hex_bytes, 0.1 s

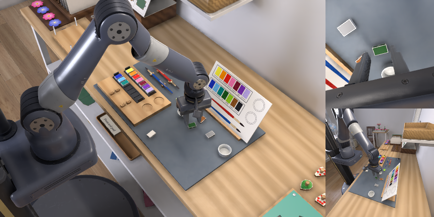R 94 1000 791, 1 100 1, -94 1 -33, 38. Base. Camera 1056, -1 76 65, 100 1 0

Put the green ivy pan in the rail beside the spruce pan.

8007FE8687FD80080FA7C800800800
